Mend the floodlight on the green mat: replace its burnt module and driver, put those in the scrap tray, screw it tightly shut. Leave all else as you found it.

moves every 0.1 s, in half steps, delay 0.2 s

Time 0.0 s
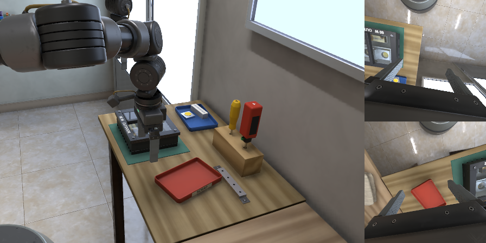C530 R485630435500600500465500594110e458541383 L449617554500600500465500594110e393531574

hold
R500496500 L500496500
R500488500e500488500 L500488500e500488500
R500478500e500476500 L500478500e500476500
R498466499e500466500 L498466499e500466500
R498456499e500460500 L498456499e500460500
R500446500e498452499 L500446500e498452499
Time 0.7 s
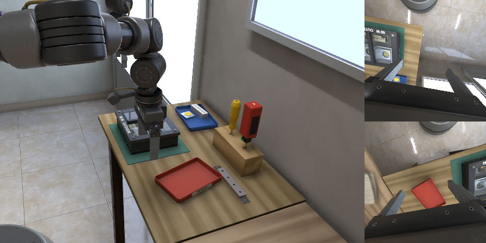C530 R485627435500600500465500594110e458537383 L449614554500600500465500594110e393527574

R500446500e498452499 L500446500e498452499
R500454500e500456500 L500454500e498456499
R499460502e500458500 L500460500e500458500
R500460500e500458500 L500460500e500458500
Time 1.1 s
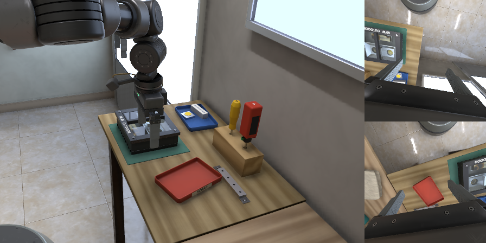C530 R485615434500600500465500594110e458528383 L449602554500600500465500594110e393517573

R500460500e500460500 L500460500e500460500
R498460499e500460500 L500460500e500460500
R498458499e500458500 L498458499e500458500
R500458500e500458500 L498458499e500458500
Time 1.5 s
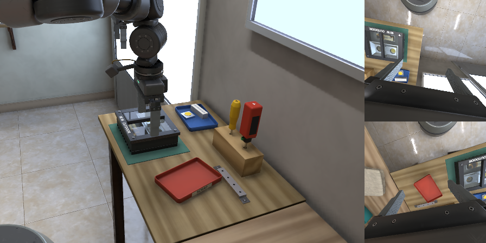C530 R485608434500600500465500594110e458519383 L449595554500600500465500594110e393509573

R500458500e500460500 L500458500e500460500
R499462502e502462501 L499462502e500462500
R500460500e500460500 L500460500e500460500
R500462500e500460500 L500462500e500460500
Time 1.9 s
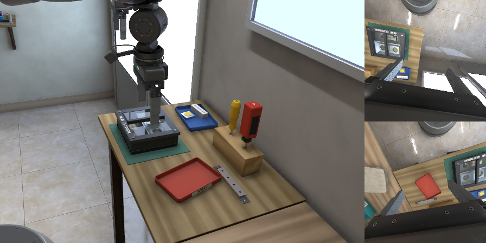C530 R485600434500600500465500594110e458511383 L449586554500600500465500594110e393500573

R500460500e500460500 L500460500e500460500
R498458499e500460500 L500458500e500460500
R500460500e500460500 L500460500e500460500
R500460500e500460500 L500460500e500460500
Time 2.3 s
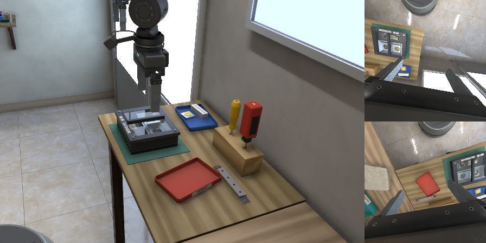C530 R485591435500600500465500594110e458502383 L449578554500600500465500594110e393492573

R500460500e500460500 L498460499e500460500
R500460500e500460500 L500460500e499462502
R498468499e502464501 L500468500e501464503
R500478500e502472501 L500478500e502472501
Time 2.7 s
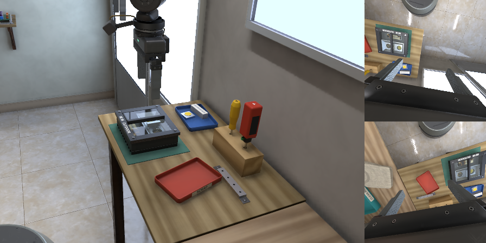C530 R485583435500600500465500594110e458494383 L449570554500600500465500594110e393484574

R500490500
hold
hold
hold
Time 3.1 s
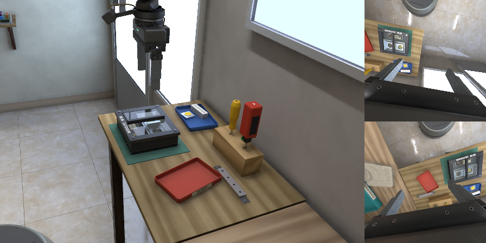C530 R485580434500600500465500594110e458491383 L449567554500600500465500594110e393481574

hold
hold
B505500507
B514500521
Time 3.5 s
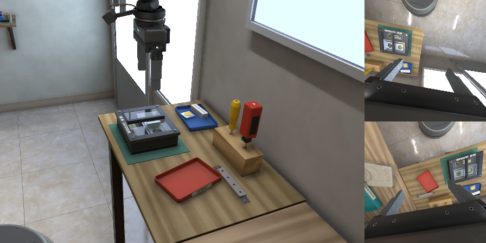C530 R485580434500600500465500594110e458491383 L449566554500600500465500594110e393481574

R502500505 L502500505 B524501538
B533502552
R507504516 L504508514 B540502561
B544503567
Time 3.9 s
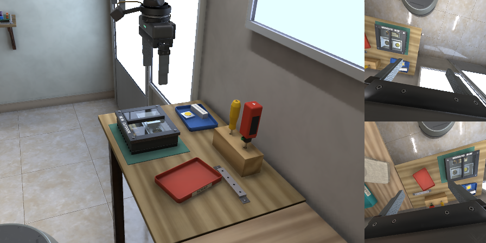C530 R492579449500600501458499591110e473491401 L447565565500600501458499591110e389480583

L498500503 B545503569
B543503565
B538502558
B531502548
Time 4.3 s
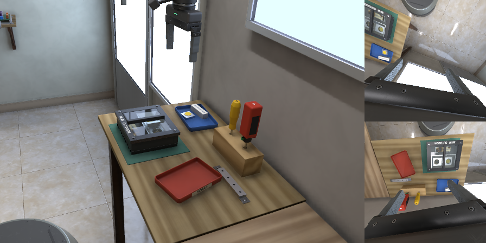C530 R507580492500600500441500580110e498491440 L439567597500600500441500580110e378480602

B523501535
R498496492 L499496493 B513501519
hold
R498496487 L500494488
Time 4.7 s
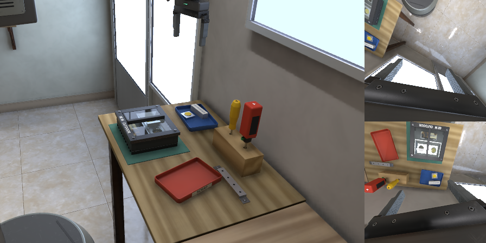C530 R511580521500600499431500572110e507491463 L430567616500600500431500572110e370480610

hold
hold
hold
hold
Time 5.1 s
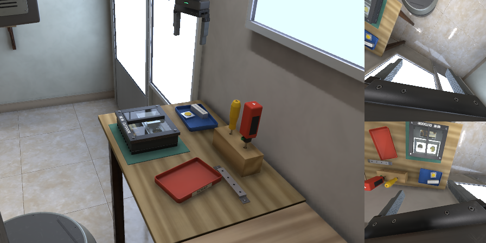C530 R511579519500600500431500572110e507491462 L430566614500600500431500572110e371480610

hold
hold
hold
L500500496
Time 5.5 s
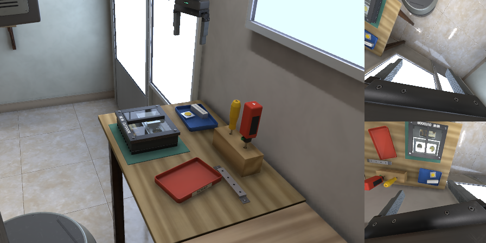C530 R511580521500600500430500572110e507491463 L430567616500600500430500572110e371480610

L505512496498506499500
L516528488496516495500
L528548475494526490500
L538564457493536487500
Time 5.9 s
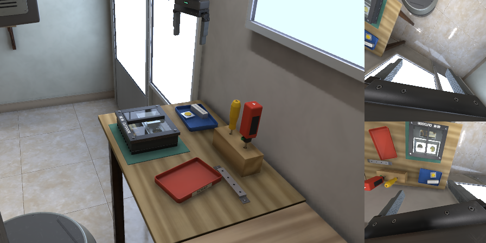C530 R511579520500600500430500572110e507491463 L431568614501600499432501574110e371482610

L548578440492546482500e514566512
L555590423490552476500e516582512
L559598407487556470500e512594511
L563602388487560463500e508606509
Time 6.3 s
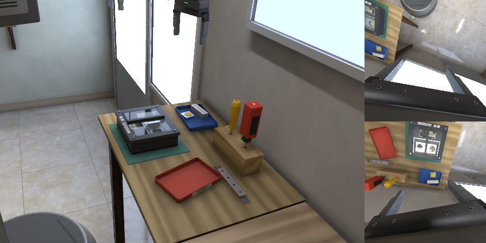C530 R511579520500600500430500572110e507491463 L439582605510599493456511589110e374494612

L565598373486560455500e506616506
L562586361486554451500e498622499
L557574353487548446500e492630493
L553558353489540441500e484630488
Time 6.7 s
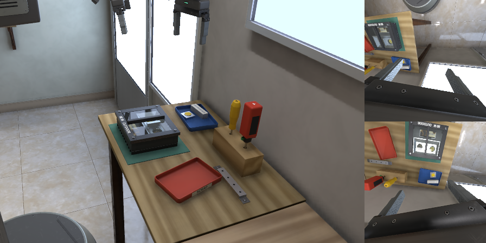C530 R511579520500600500430500572110e507491463 L452602582529593476500525597110e377517613

L547542359490532440500e477636480
L539524373494522441500e472632473
L532514390496510445500e464628466
L525504411499500449500e459618463
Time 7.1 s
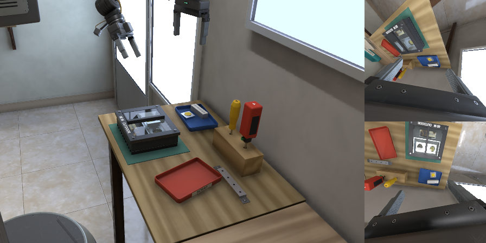C530 R511579520500600500430500572110e507491463 L462613552553574459536525590110e373543609

L518500432502494455500e456608459
L510498450503488463500e453600457
L504500468505484471500e454588456
L498500483506482478500e457574458
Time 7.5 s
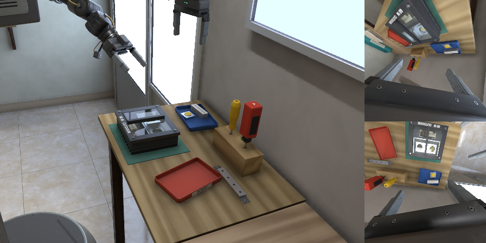C530 R511579520500600500430500572110e507491463 L467614535574553459542511590110e366565601

L494504490506482485500e462560462
L491506495503484490500e468550468
L492504498504488493500e474536474
L495504502502492497500e480524482
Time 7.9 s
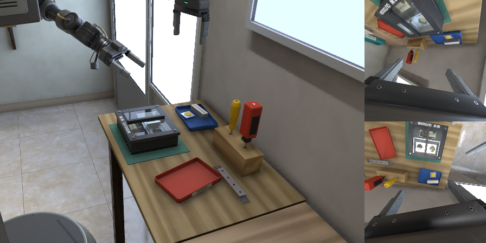C530 R511579520500600500430500572110e507491463 L467615531585544470532502595110e358578593

L497502501501496498500
hold
hold
hold
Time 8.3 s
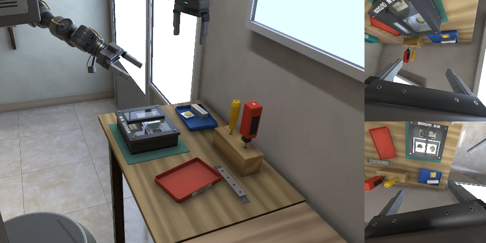C530 R511579520500600500430500572110e507491463 L466615532587542475527500596110e355581591

R498500499500498500500
R491496500500490500500
R477492496501474498500
R458488493501454498500e497476489
R440484484501436498500e494468490
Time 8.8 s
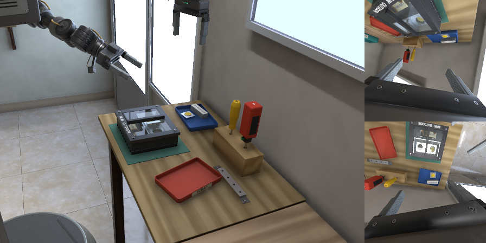C530 R510579520500600500427500568110e507490462 L466615532587542475527500596110e356581591

R426482477501422498500e492462486
R417482465501414498500e491460483
R414484454500412500500e490460481
R419486448497414501500e489460482
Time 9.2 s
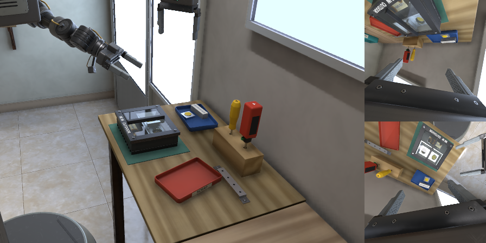C530 R495576515502600501402501520110e506483459 L466615532587542475527500596110e356581591

R428488448496424503500e490468485
R443492454496440503500e493474487
R461494467498460503500e494482490
R480498482499480502500
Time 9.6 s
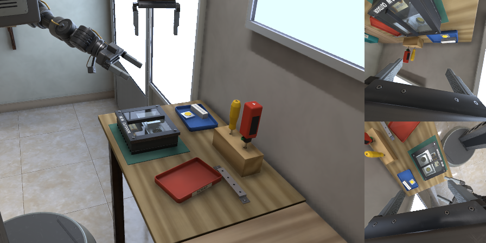C530 R482573506501600501404501471110e504476456 L466615531587542475527500596110e356581591

hold
hold
hold
hold
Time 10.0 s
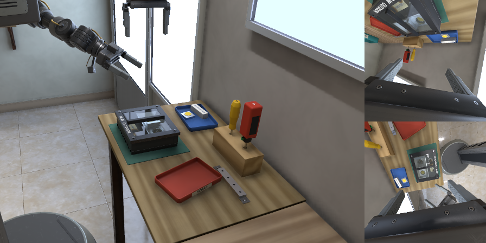C530 R478573503500600500409500458110e504474455 L466615532587542475527500596110e355581591

hold
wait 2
R519508490500500500460
R540516481500500500460
R566526468500500500463
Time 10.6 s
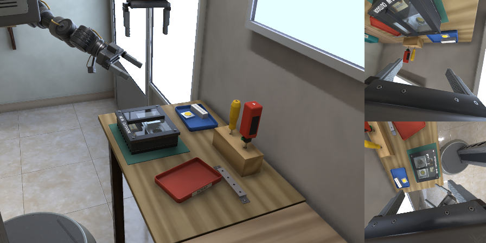C530 R478573503500600500409500458110e504475454 L466615532587542475527500596110e356581591

R582530461
R589534456e522550432
R591536457e519550433
R591536457
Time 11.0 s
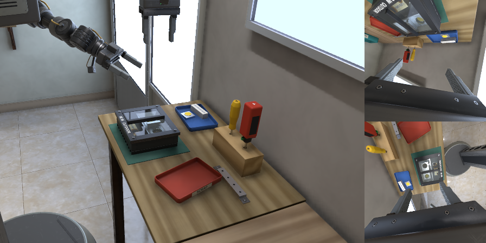C530 R494579495500600500409500458069e508483442 L466615531587542475527500596110e356581591

R592534460499500497500
R590536459
R590536459e507546458
R591536457501502498500e505542466
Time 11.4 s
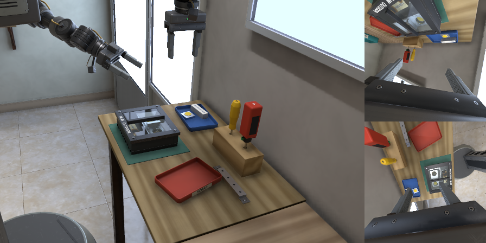C530 R511586488500600500409500458069e510491432 L466615532587542475527500596110e356581591

R592534455e503534474
R593534458e504536481
R590534459
R591536457
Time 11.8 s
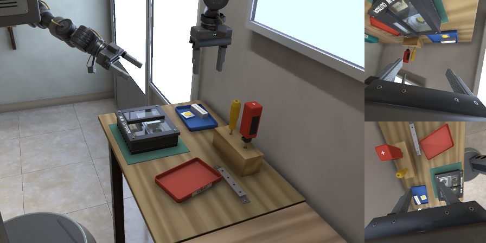C530 R529593479500600500409500459069e511499426 L466615531587542475527500596110e356581591

R590534459500500496500
R584532465e505534512
R573528468
R557522477
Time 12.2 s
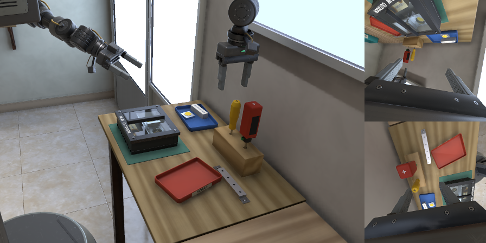C530 R548600470501600500409501459069e512505427 L466615532587542475527500596110e355581590

R538514485
R518506492
hold
hold
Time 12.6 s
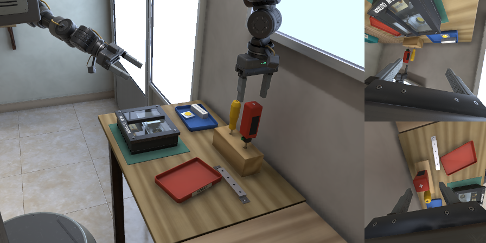C530 R558605465501600500409501459069e513509431 L466615532587542475527500596110e355581590

R499500502
hold
hold
hold
